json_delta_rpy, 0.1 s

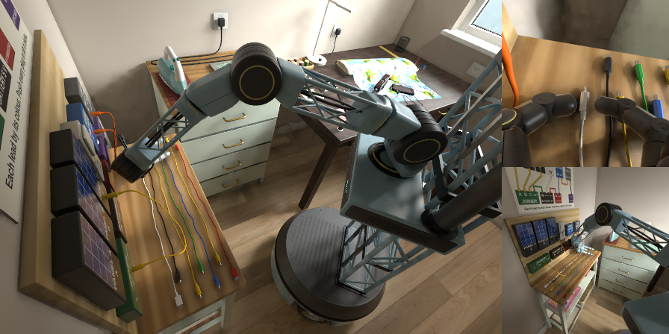R 957 215 751, 55 -53 -65, -61 -78 12, 20, tips 0 -23 158, 30 125 157, 0 21 161, -30 123 158. Base. Camera 335 702 1519, 18 -64 -75, -92 -37 10

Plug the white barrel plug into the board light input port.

{"arm": {"middle": {"middle_x": 0.0, "middle_y": -1.0, "middle_z": 0.0}, "ring": {"ring_x": 0.0, "ring_y": 1.3, "ring_z": -0.9}}}
